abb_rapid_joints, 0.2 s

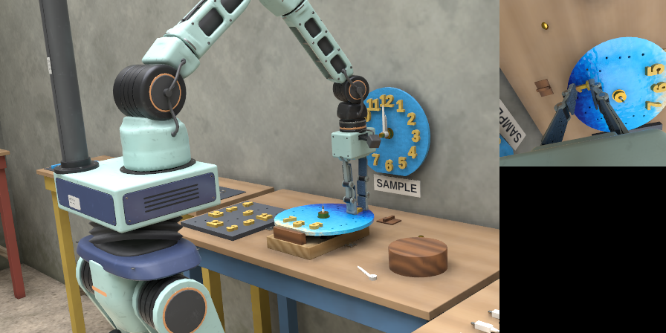R joints -3 48 -13 100 18 33 67, 537 -52 78, 1 1 -100, -100 -4 -1, 29. Torso joints 420. Base. Camera -623 -1126 535, 60 77 -21, 77 -63 -8
MoveAbsJ [-3.5,48.3,-12.6,99.6,18.0,33.4,67.5], vmax, fine, tool0;
g_MoveTo 29.0;
Set_torso [420.0];
Set_base [0.0,0.0,0.0];

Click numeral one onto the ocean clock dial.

MoveAbsJ [-3.3,49.9,-12.3,99.3,18.1,32.8,67.4], vmax, fine, tool0;
g_MoveTo 1.1;
Set_torso [418.9];
Set_base [-0.1,0.0,0.0];
